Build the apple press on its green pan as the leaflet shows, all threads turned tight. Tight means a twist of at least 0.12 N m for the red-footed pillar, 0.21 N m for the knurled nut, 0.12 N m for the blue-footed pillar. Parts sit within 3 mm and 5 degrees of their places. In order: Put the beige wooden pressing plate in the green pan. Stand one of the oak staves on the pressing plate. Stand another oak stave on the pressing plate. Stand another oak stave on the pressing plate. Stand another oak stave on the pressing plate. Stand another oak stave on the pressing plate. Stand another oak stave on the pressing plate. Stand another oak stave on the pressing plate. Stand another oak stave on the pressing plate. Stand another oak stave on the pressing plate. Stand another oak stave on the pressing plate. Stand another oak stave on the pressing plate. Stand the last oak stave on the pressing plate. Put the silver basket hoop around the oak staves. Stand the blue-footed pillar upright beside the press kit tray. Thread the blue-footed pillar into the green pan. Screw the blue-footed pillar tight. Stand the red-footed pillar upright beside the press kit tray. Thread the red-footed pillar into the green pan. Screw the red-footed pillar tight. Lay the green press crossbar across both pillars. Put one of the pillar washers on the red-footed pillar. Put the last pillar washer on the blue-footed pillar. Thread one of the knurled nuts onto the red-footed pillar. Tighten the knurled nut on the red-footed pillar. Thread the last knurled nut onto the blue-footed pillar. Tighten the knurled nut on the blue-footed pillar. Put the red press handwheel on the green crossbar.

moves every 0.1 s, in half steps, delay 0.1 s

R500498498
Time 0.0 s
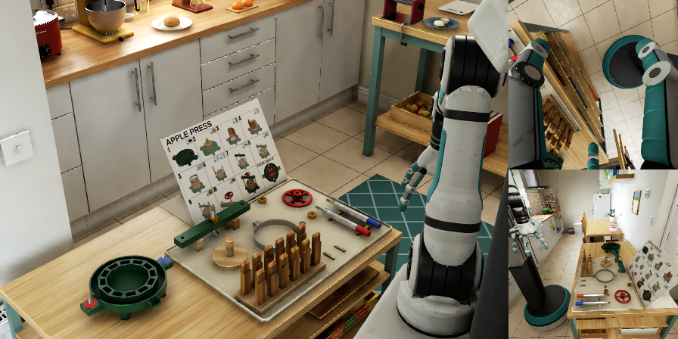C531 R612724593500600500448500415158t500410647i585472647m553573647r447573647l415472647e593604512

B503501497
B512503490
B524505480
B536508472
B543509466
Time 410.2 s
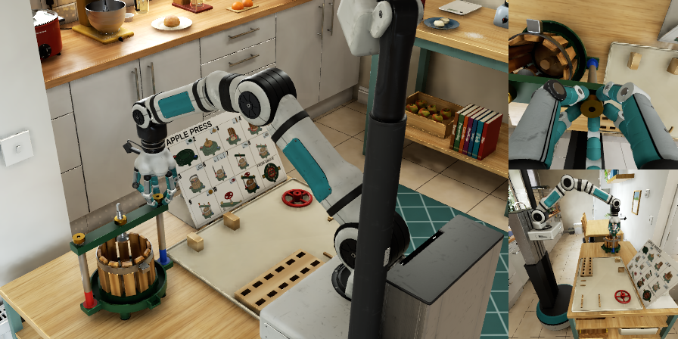C531 R438741620500600500600500507030t500476647i520493647m513517646r487519647l477493647e509639558

R502498500500396500500t500500499i502499500l499500500
R502498500500396502500t500501500i501500500r499500500l501500500
R502498500500396502500l502500500
R504496500500396500500i500501500
R504498498500396498500r500499499
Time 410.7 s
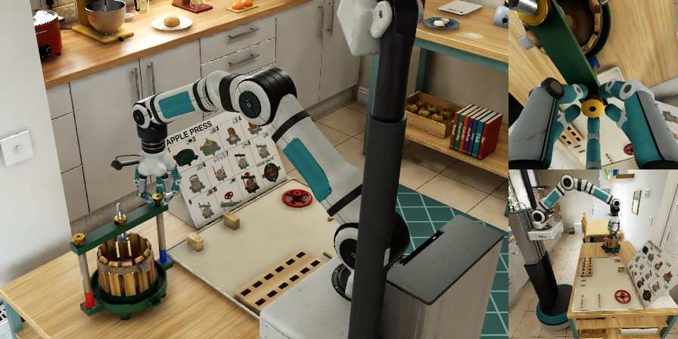C531 R438741620500600500550500587035t500474647i524491647m515520646r485521647l475492647e509639558

R504498498500398500500
R504498500500398500500
R504498500500396500500
R504498500500396500500
R502498500500396500500
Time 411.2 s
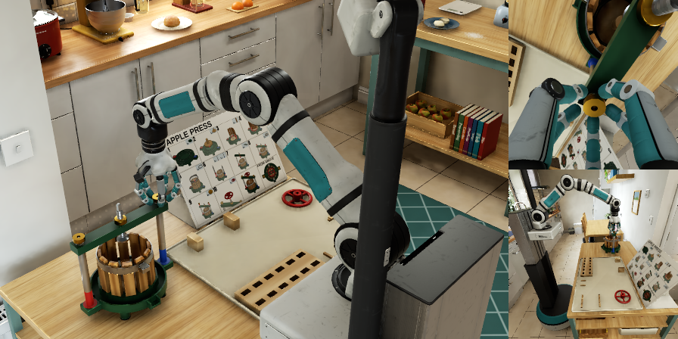C531 R438741620500600501457499590035t500475647i524492647m515520646r485520646l476492647e509639558

R502498500500396500500
R504498498500396500500
R504498500500396500500
R504498500500396500500
R504498500500398498500
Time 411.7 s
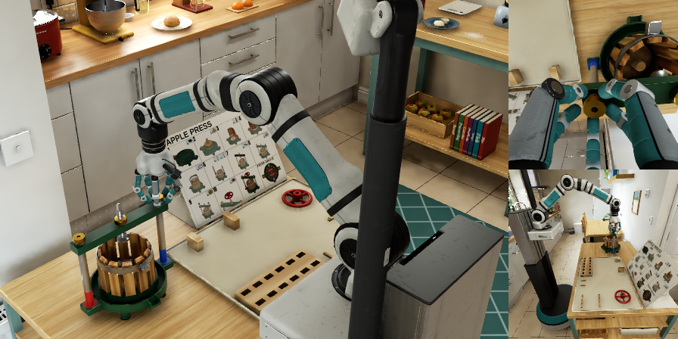C531 R438741620500600500401500515035t500475647i524492647m515520646r485520646l476492647e509639558

R504498500500398500500
R502498498500396500500
R502498500500396500500
R502498500500396500500
R504498500500396500500
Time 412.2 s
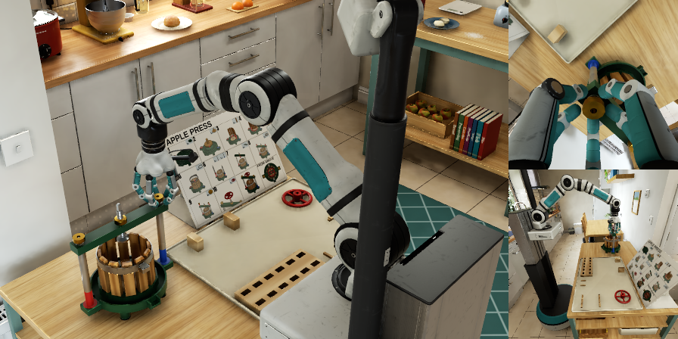C531 R438741620500600500431500427035t500475647i524492647m515520646r485520646l476492647e509639558

R504496500500396500500
R504496498500396500500
R502498498500396502500
R502498500500396502500
R504498500500406500500
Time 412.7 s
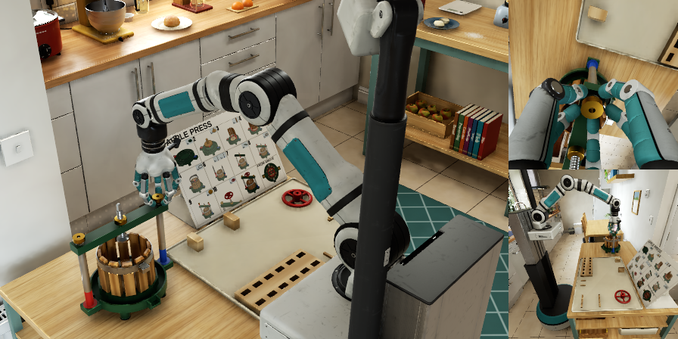C531 R438741620500600500522500402035t500475647i524492647m515520646r485520646l476492647e509639558

R504498500500444500500
hold
hold
hold
R504498500500502500500t500504500i496502500m498498500r502498500l504501500
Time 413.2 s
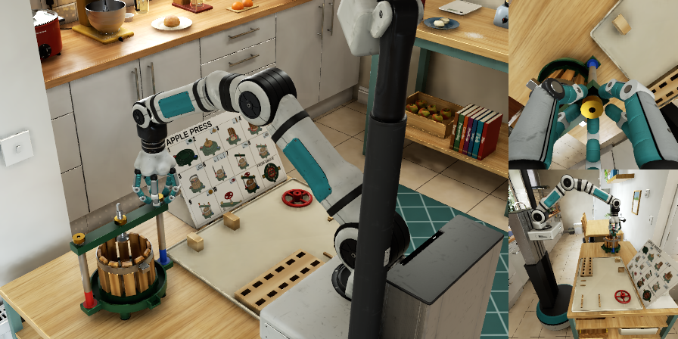C531 R438741620500600500561500421035t500475647i524492647m515520646r485520646l476492647e509639558

R504498500500504500500t500505500i495502500m497497500r502497500l505501500
R504498500500508500500t500505500i495502500l505502500
R504498500500512500500t500505500i495502500m498496501r503497501l501500500
R504498498500520500500t500500499i495502499m498496500r503497500l500500499
R504498498500532500500i494502500m500500499r499500500
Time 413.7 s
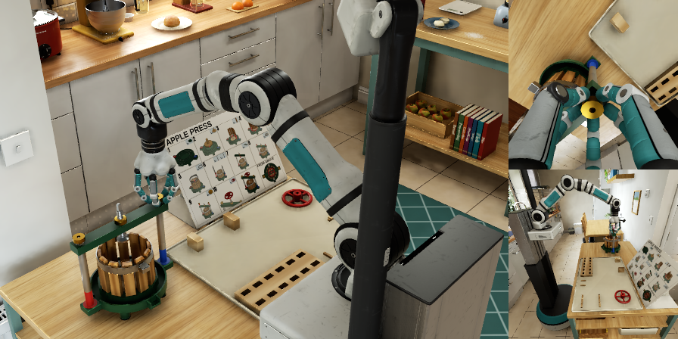C531 R438741620500600500555500417027t500479648i518494647m513517647r487518647l478493647e509639558

R504500500500562500500t500505498i496501498m497497498r502496498l506502498
R502500500500592500500t500509497i493503495m494494496r504492496l511503496
R502498500500604500500t500509497i491504494m494492495r506490495l512503495
R502498500502606500500i490504494m493491495r506489494l512503495
R502498500502608500500t500509496i489504494m492490494r506488493l513503494
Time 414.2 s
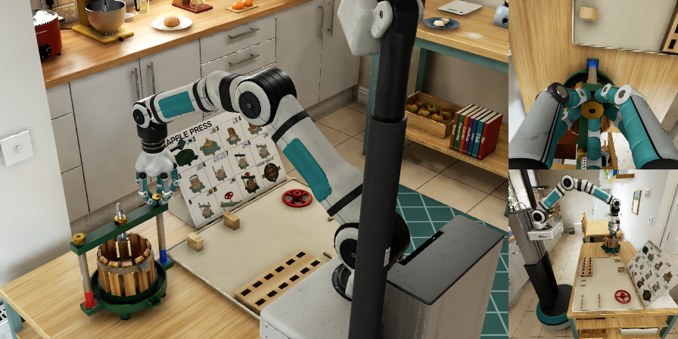C531 R438741620500600500486500401024t500481646i516494647m512516646r489519647l479494647e509639558

R502498500500608502500i488505493m492490493r506487493l514503493
R502498502500606502500
R504498502500606500500
R504498502500608500500m492490494r504487494l513502494
R504498502500608500500
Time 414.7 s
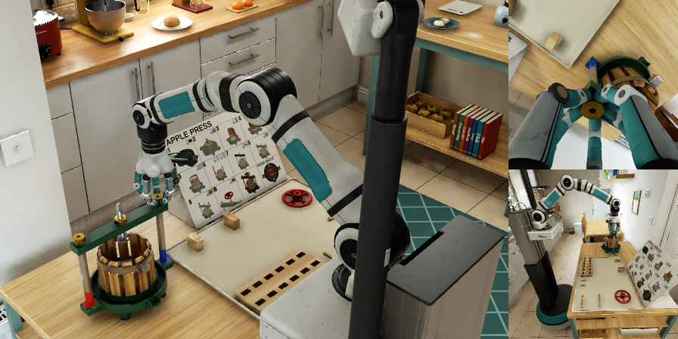C531 R438742620500600500409500458024t500481646i516494646m512515646r490519646l480495646e509639558

R504498502500608500500
R504498504500608500500i489506494m491490494
R506498505500606500500
R506498505500606500500
R506498505502608500500
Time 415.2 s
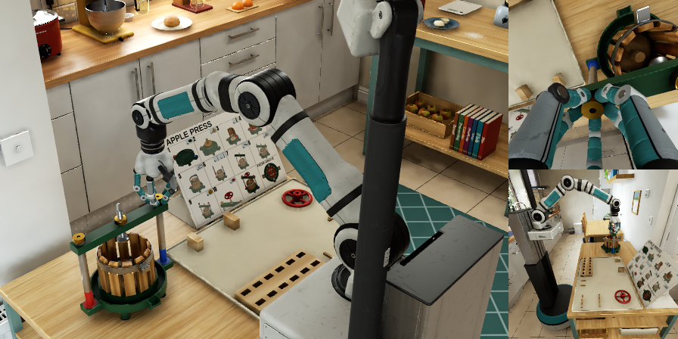C531 R437742620500600500416500554024t500481646i517494647m512515646r490518647l480495646e508639558

R508498505502608500500
R508498505500608500500
R508498505500608500500i490506494m491490493r503487494l513502494
R508498503500606500500
R508498503502606500500
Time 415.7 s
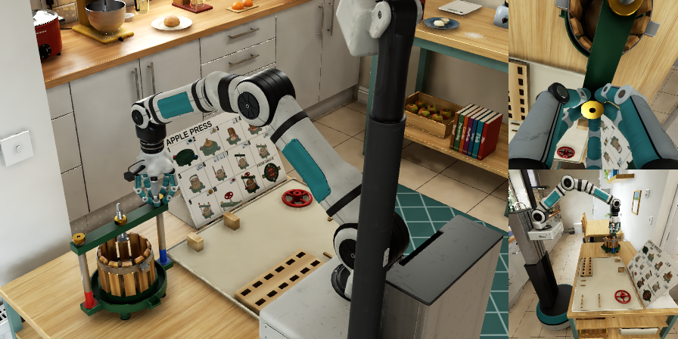C531 R437742620500600500500500600024t500481647i517494647m512515646r489518646l480494647e508640558

R510498503502608500500t501510495i489507494
R510498501500608500500
R510498501500608500500
R508498501500608500500
R508498499500606500500
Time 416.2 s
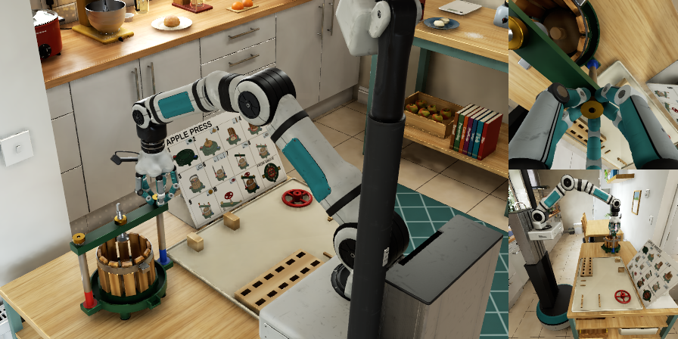C531 R437742620500600500584500554024t500481647i517494647m512515646r489517646l480494647e509639558

R508498499500606500500
R508498499500608498500
R506498499500608498500
R506498499500586500500
R506498499500544500500t501511494i491507494l514503493
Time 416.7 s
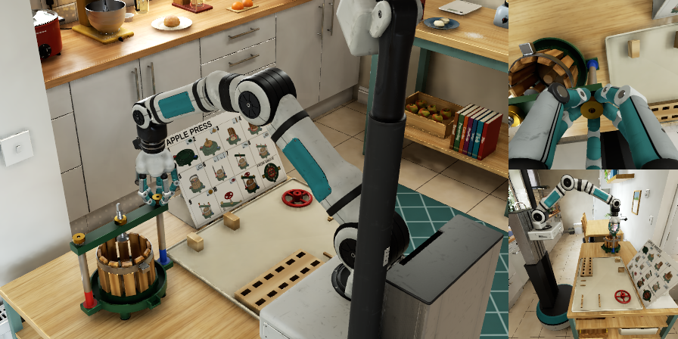C531 R438742621500600501592500460024t500481647i516494647m511515646r489517647l480493647e509639558

hold
hold
Rt501509496i493505496m494492496r504490496l512503495
R504498498500494500500t500503498i497502498m498497498r501496498l505501498
R504498498500486500500t500499500i501500500m500500499r500500499l499500500
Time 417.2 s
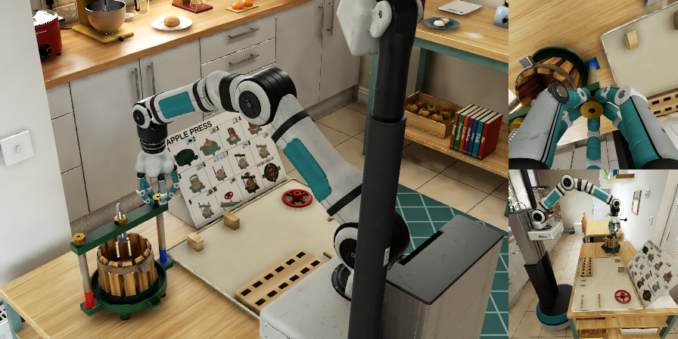C531 R438742621500600501587501450024t500481647i517494647m511515646r488518647l479493647e509639558

R504498498498474500500m500500499r500500499
R504498498498444500500m500501500r500501500
R504500498500414500500t500500499i501500500m501501500r499501500l499500500
R504498498502400500500t500498499i502499499m502502500r498502500l498500499
R504498498500396500500t500496499i504498499m503503500r498503500l496499499
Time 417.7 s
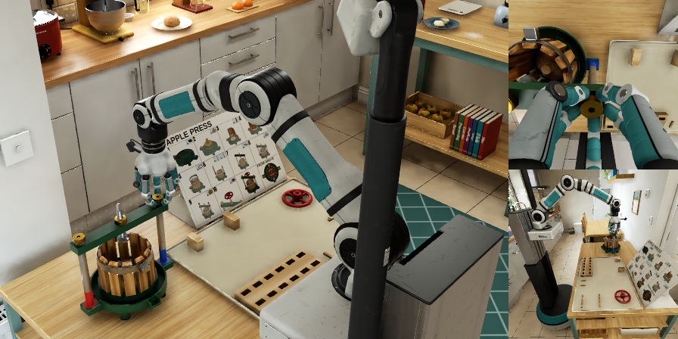C531 R438742620500600500600500497029t500477647i519494647m512517646r487519646l477492648e509639558

R504498498500396500500i504498499m502502500r499502500
R504498500500396500500t500498500l498499500
R502498500500396500500
R502498500500396500500i502500500m500501500l501500500
R502498500500398500500r499500500
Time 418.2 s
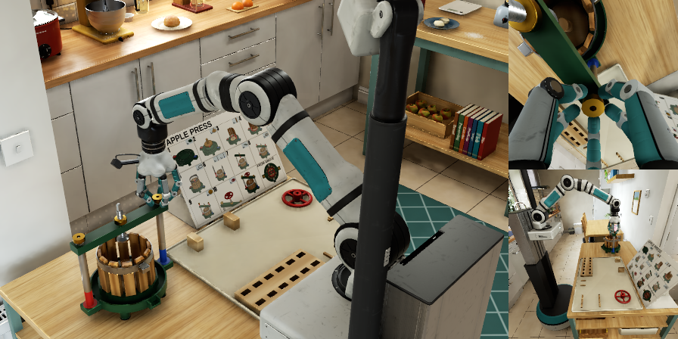C531 R438742620500600500559500581035t500474646i523492646m515519646r486521646l474492647e509639558

R504496500500398500500
R504498500500396500500
R504498500500396500500
R504498500500396500500
R504498500500398500500i499500500
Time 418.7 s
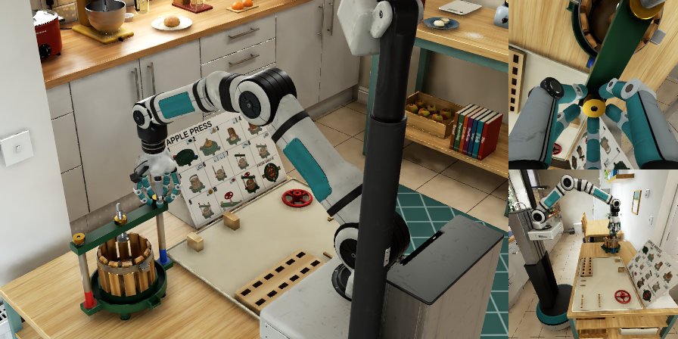C531 R438742620500600500467500594035t500474646i525492646m515520646r485521646l475492647e509639558

R502498500500398500500
R502498500500396500500
R504498498500396500500
R504498498500398500500
R504498500500398500500
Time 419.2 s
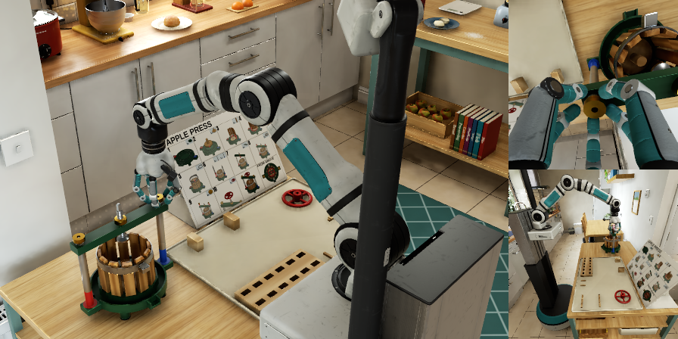C531 R438742620500600500404500526035t500474646i524492646m515520646r485521646l475492646e509639558

R502498500500396500500
R502498500500396500500
R504498500500396500500
R504498500500396500500
R504498498500398500500
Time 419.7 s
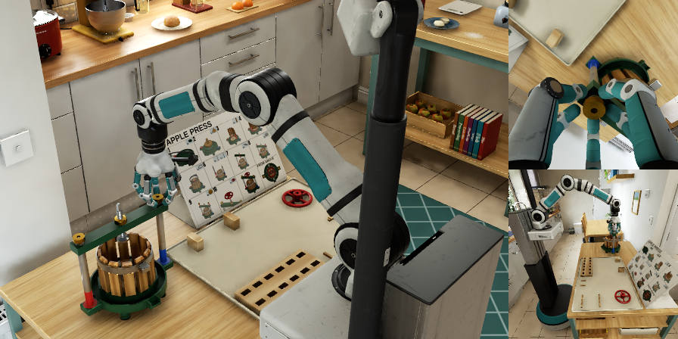C531 R438742620500600500424500435035t500474646i524492646m515520646r485521646l475492647e509639558

R502498498500398500500
R502498500500396500500
R504498500500396500500
R504496500500398500500
R504496500500416502500
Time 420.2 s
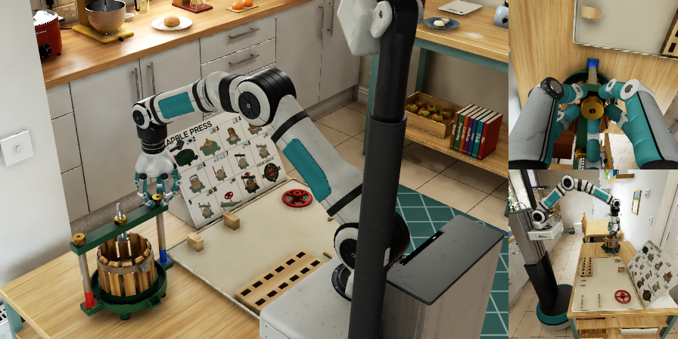C531 R438742620501600500509500400035t500474646i524492646m515520646r485521646l475492646e509640558

R502498500500456502500
hold
hold
hold
R504498500500502500500t500503500i498501500m499498500r502497500l503501500
R504498500500504500500t500504500i496501500m498497500r503496500l504502500
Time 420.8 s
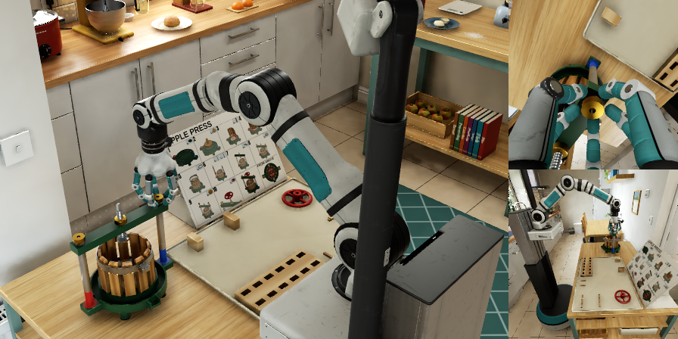C531 R438742620500600500537500407035t500474646i524492646m515520646r485521646l475492646e509639558

R504498500500508500500t500504500r503496500l505502500
R504498498500512500500t500504500i496501500m498497500r500499500l505502500
R504498500502520500500t500504501i496501501m498497501l501500500
R504498500502532500500t500502500i496501500m498497500
R504498500500562500500i499501500m499500500r501498499l503500499
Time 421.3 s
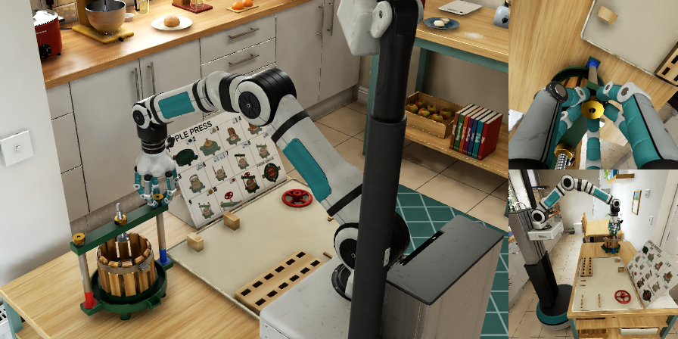C531 R438742620500600500528500404027t500479647i519493647m512517647r487519647l479494647e509639558

R504498500500592500500t500507496i491504495m494492495r507490495l513504494
R504498500500604500500t500513493i484507490m489486490r512484490l521506489
R504498500500606502500t500516491i478508485m485481485r515480485l525507484
R504498500500608502500t500516490i476509483m484480483r515479484l527506483
R504496500500608500500t500516490i476509483m483479482r515478483
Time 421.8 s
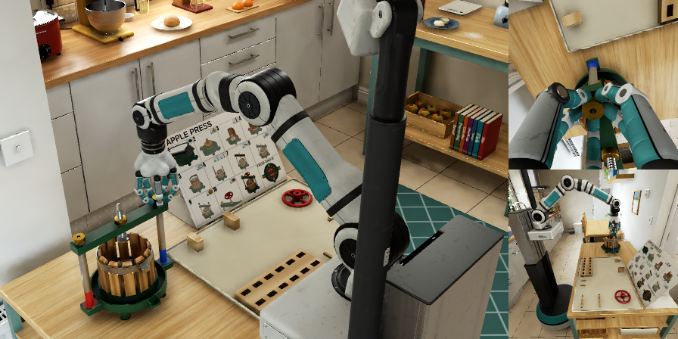C531 R438742620500600500451500413023t500482646i517494646m512515646r488518646l480495646e509639558

R504496500500606500500m483480483r515478484l527505483
R504496500500606500500i477510484
R504496502500608500500m482480483
R504496502500608500500
R504496502500606500500
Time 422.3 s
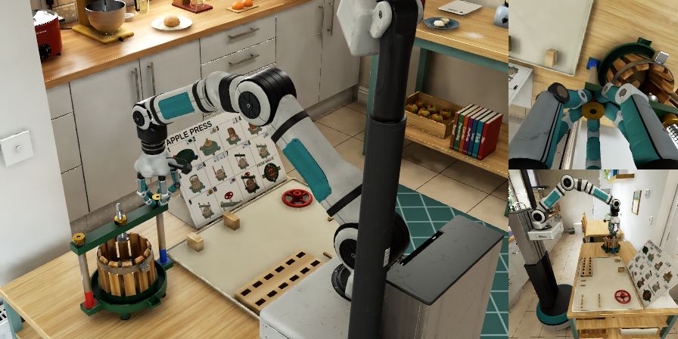C531 R438742620500600500400500494023t500483645i517493646m512515646r488517646l480495646e509639558

R504496502500606500500
R506496505500608500500
R506496505500608500500
R506496505502608500500t500516491i477511483m482481483l527504483
R506496503502606500500
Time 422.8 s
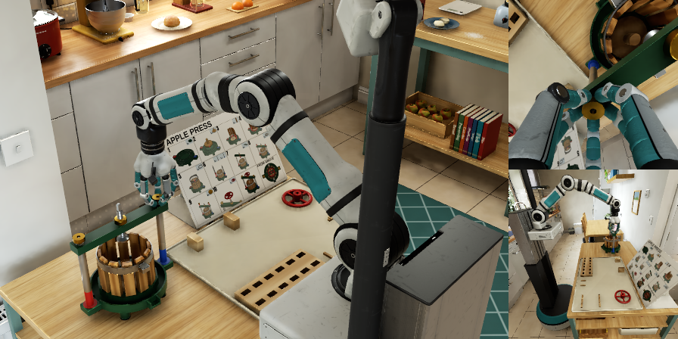C531 R437742620500600500441500581022t500482645i517493646m512515646r488517646l481495646e508640558

R506496503500606500500
R508496503500608500500
R508496503500608500500
R508496503502608500500i476512483m481481483r516480485
R508496503502608500500
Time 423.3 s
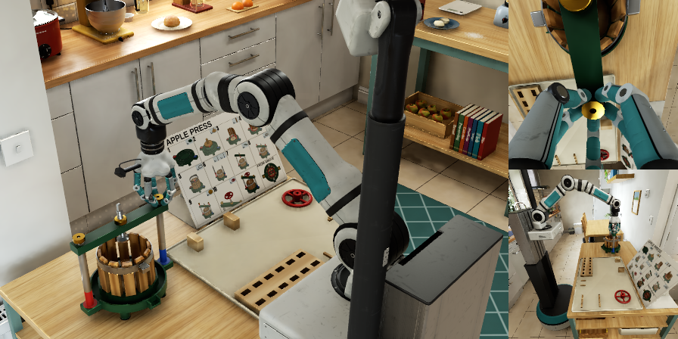C531 R437742620500600500536500593022t500482646i518493646m512514646r488517646l481495646e508640558

R508496501500606500500
R508496501500596500500
R508496503500584500500i476513483m478484483r511478485l527502483
R508496503500566500500t500517490m476485483r509478486l527501484
R508496503500548500500i477514483m474486483r507476486
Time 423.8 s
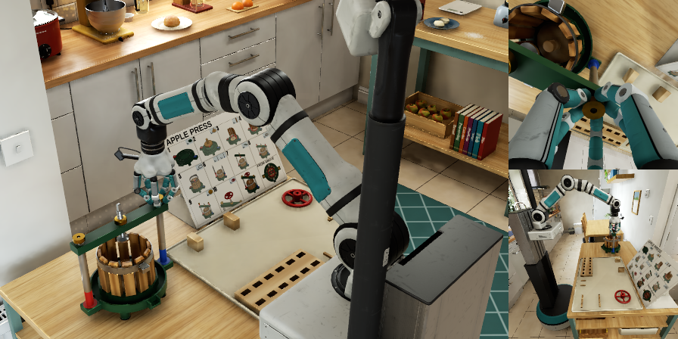C531 R437742620500600500596500529023t500482646i517492646m516512645r493519645l482495646e509639558

R508496503500526498500
R508496501500510498500i478515483m474487483r507475485
hold
Rt501517490m473487483r506474485
R508496501500506500500
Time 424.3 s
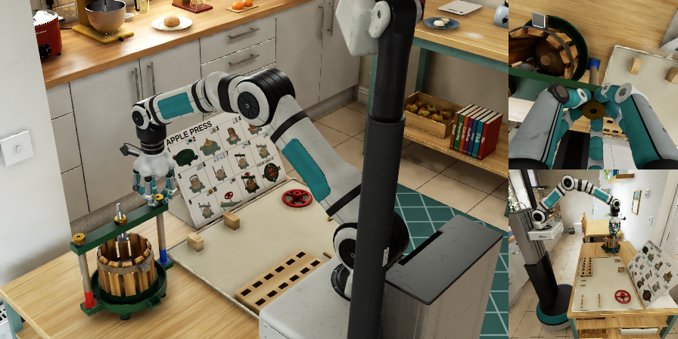C531 R437742620500600500600500508023t500482646i517493645m515512645r493519646l483493646e508639558

R508496501500520500500t501517490i479515484m472488482r505473484
R508496501500532500500
R508496501500526500500t501517490r504472485
Rt501517490i482515486m472491484r503472485
Rt501517490l528503483
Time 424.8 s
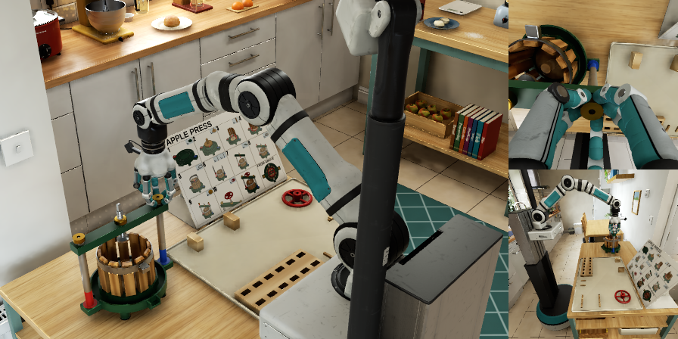C531 R437742621499600500600501492021t500482646i514493645m514510645r492519646l480494646e509639558

Rt501517490i483515487m472492484r503471484l528502483
Rt501513493i486508491m479492488r505478488l522503488
Rt500504498i496504497m494497497r501492497l508501497
Rt500499500i501500500m500501500r500501500l501500500
Rm500501500l499500500
Rr499500500
Rt500500499i500501499m499501499r499500499
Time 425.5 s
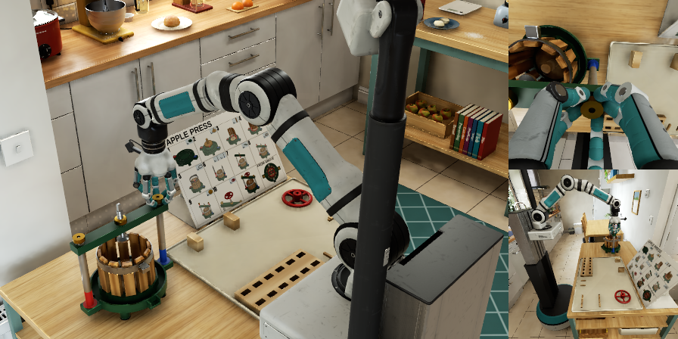C531 R438742620499600500600501491026t500479647i517491646m516511645r492520646l478493647e509639558

Rt500498499i502501499m500503500r497502500l498499500
Rt500497499i503500499m501504499r497503500l497499499
Rm500504499r498502500
Rt500499500m500502500r500501500l499500500
hold
Rt500501500m500499500
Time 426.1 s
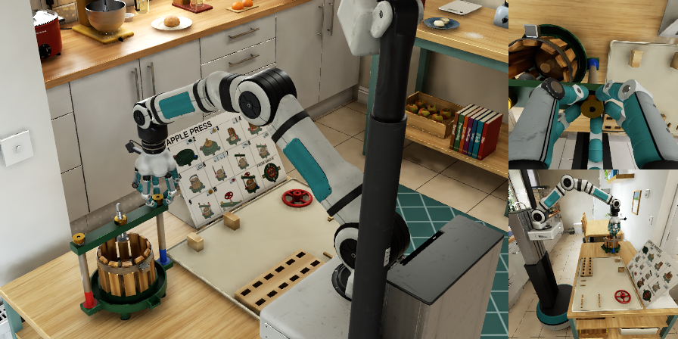C531 R438742620500600500600500491032t500476646i520491644m517515645r490523646l475493647e509639558

Rt500500501i501500501m500502501r498499500
Ri503501502m499504502r497499501
Rt500499501m499505502r497499501l500499500
Rt500499500i503501501r497499501
R502494500500498500500m499502500
R500490500500494500500r499499500
R500492498500488500500
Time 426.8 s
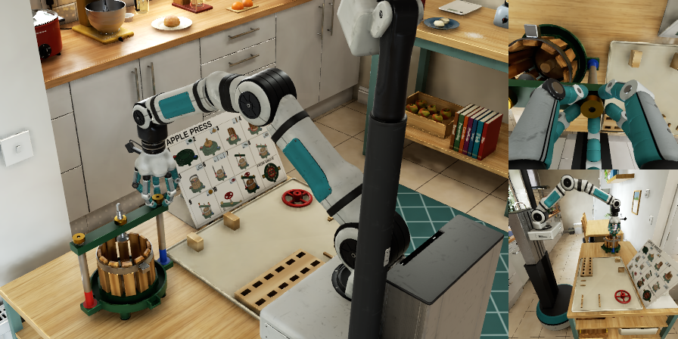C531 R438742620500600500600500492034t500475647i524492646m515519646r485521647l476492647e509639558

R502496498502478500500m500501500
R504498500500450500500
R504498500500422500500
R504498500500408500500
R502498500500406500500
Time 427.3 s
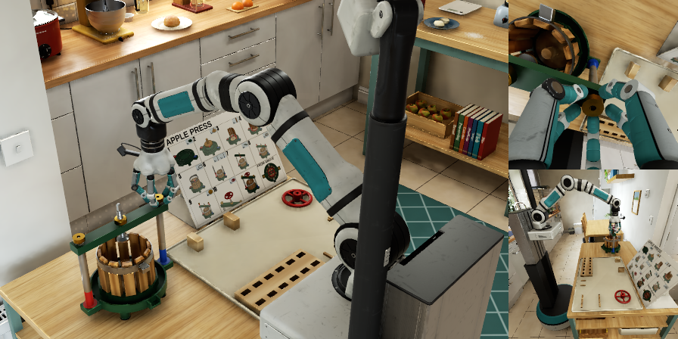C531 R437741620500600500596500529035t500475647i524492646m515520646r485521647l476492647e509639558

R502498500500406500500
R504498500500414500500
R504496500500446500500
R504498500500480500500
hold
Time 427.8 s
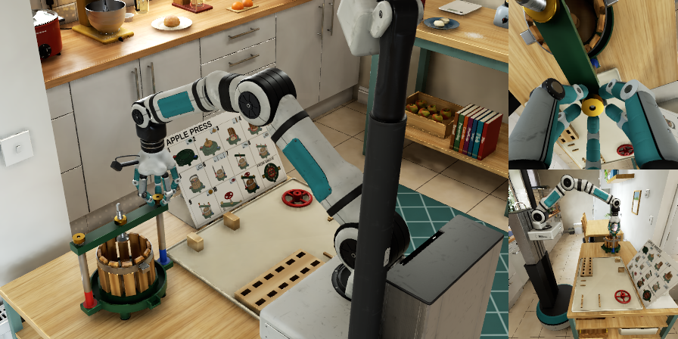C531 R437741620500600501550499587035t500475647i524492646m515521646r485521647l476492647e509639558

hold
R504498500500504500500t500502500i499500500m499499500r501498500l502501500
R504496498500506500500t500505500i495501500m497497500r503495500l505502500
R502496498500508500500t500505500
R502498500500510502500t500505500i495501500m497496500r504495500l505502500
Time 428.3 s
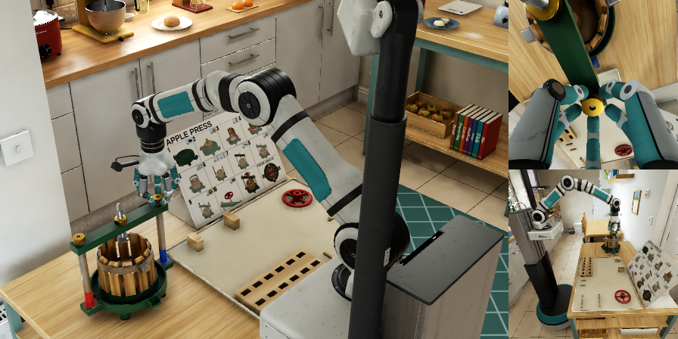C531 R437741620501600500550499586031t500477647i523493647m514520646r486519647l477493647e509639558

R504498500500518502500t500500499i495502500m498496500r504495500l501500500
R504498500500528500500t500501499i499501500m500499500r502498499l502500499
R502500500500528500500t500509495i490504494m493492494r507490493l512504493
R502500500500530500500t500516492i482507488m488485489r511483487l520506488
R504498500500548500500t500516492i481507488m488485489r511481487l520506489
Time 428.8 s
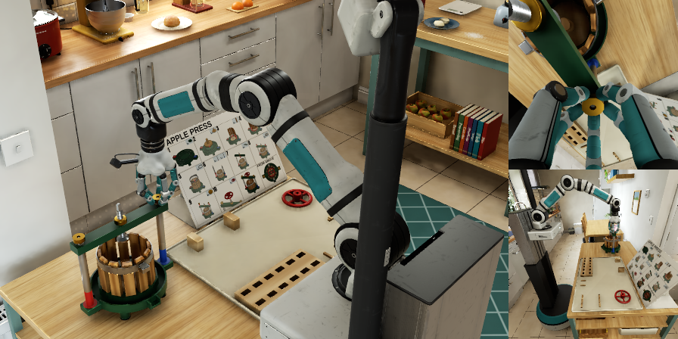C531 R437741620500600500565500576025t500479647i519493647m513516647r490517647l480494647e509639558

R504496500500566500500t500517491i480508487m486484488r510479486l521505488
R504496500500562500500t500519490i478511485m484483486r510475484l524503486
R504496500500546502500t500520488i477514483m481483484r509472481l528500483
R504496500500526502500t500519489i479517484m480485485r507471482l528497484
Ri480519484m478486485r504470482l529495484
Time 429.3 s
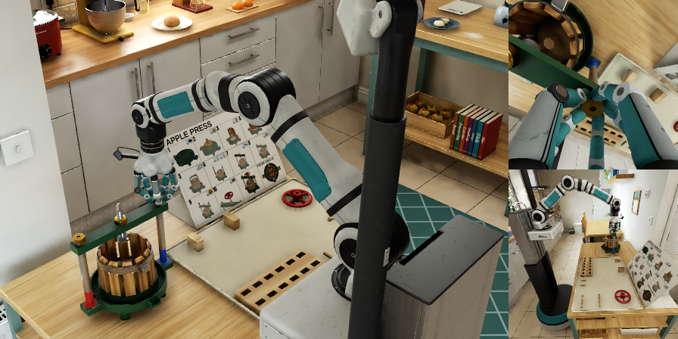C531 R437741620500600500593500537022t500481646i515489645m515512645r496519646l481500645e509639558

Ri481520484m478487485r503469482l529493484
Ri481521483m477488485r502468482l530492483
Ri481522484r501468482l530491483
Ri482523483m477489485r501467481l530490482
R502494500i482524483m476489485r500467481l531489482
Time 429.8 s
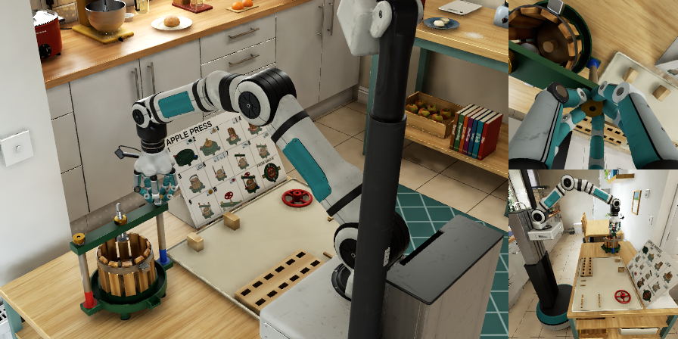C531 R437741620500600500594500535022t500481646i515489645m514512645r495518646l481499646e509639558

hold
Rt501520488i482525483r500466481l531493482
hold
R504494498t501520488i482524483m480487485l531498481
hold
